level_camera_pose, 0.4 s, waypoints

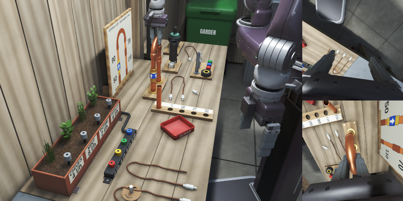R 25 480 1242, 0 100 1, -96 0 28, 22. L 258 456 529, -1 100 0, 14 0 -99, 94. Base. Camera 744, 0 55 84, 100 0 0
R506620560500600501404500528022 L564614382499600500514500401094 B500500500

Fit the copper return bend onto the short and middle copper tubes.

R506620560501600500404501527043 L564614382500600500514500401094
